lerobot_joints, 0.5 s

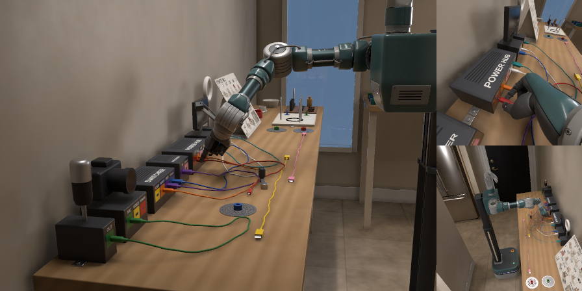R joints 90 3 -122 70 -115 91 -1, 648 -38 54, 51 -4 -86, -7 -100 0, 0, tips 15 36 124, 16 57 126, 7 45 62, -10 43 56, -22 42 51. Torso joints 739. Base. Camera 377 1474 454, 14 -96 -23, -99 -14 -2
{"j1.pos": 90.2, "j2.pos": 3.2, "j3.pos": -121.8, "j4.pos": 70.5, "j5.pos": -115.3, "j6.pos": 90.9, "j7.pos": -1.4, "grip.pos": 0, "thumb_x.pos": 15.4, "thumb_y.pos": 36.0, "thumb_z.pos": 123.6, "index_x.pos": 15.9, "index_y.pos": 56.8, "index_z.pos": 125.8, "middle_x.pos": 6.6, "middle_y.pos": 45.1, "middle_z.pos": 62.3, "ring_x.pos": -10.3, "ring_y.pos": 43.1, "ring_z.pos": 55.6, "little_x.pos": -21.9, "little_y.pos": 42.0, "little_z.pos": 50.7, "t1.pos": 739.5, "forward.pos": 0.0, "left.pos": 0.0, "turn_left.pos": 0.0}

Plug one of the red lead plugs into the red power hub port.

{"j1.pos": 89.4, "j2.pos": 2.2, "j3.pos": -121.6, "j4.pos": 67.3, "j5.pos": -114.9, "j6.pos": 91.0, "j7.pos": -1.7, "grip.pos": 0, "thumb_x.pos": 19.5, "thumb_y.pos": 59.6, "thumb_z.pos": 113.8, "index_x.pos": 20.8, "index_y.pos": 32.0, "index_z.pos": 113.9, "middle_x.pos": 6.6, "middle_y.pos": 44.9, "middle_z.pos": 63.0, "ring_x.pos": -10.5, "ring_y.pos": 42.8, "ring_z.pos": 55.8, "little_x.pos": -21.4, "little_y.pos": 42.0, "little_z.pos": 50.7, "t1.pos": 739.5, "forward.pos": 0.0, "left.pos": 0.0, "turn_left.pos": 0.0}
